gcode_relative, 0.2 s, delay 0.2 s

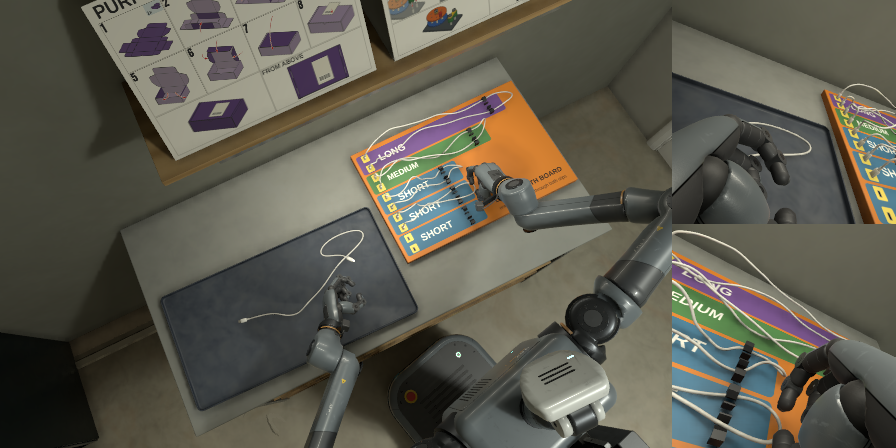R 496 -367 70, 6 11 -99, 89 -45 0, 6, tips 17 30 107, 25 62 109, 6 44 75, -13 41 67. L 485 78 83, -12 -84 -53, -98 2 19, 10, tips 17 -28 107, 26 -64 109, 6 -44 75, -13 -40 67. Base. Camera 286 218 1508, 25 -14 -96, -63 -77 -5

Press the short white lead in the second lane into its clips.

T1 G91 G1 X0.6 Y3.2 Z-13.0 A0.0 B0.0 C0.0 S6.6
T2 G91 G1 X0.0 Y0.0 Z0.0 A0.0 B0.0 C0.0 S10.1
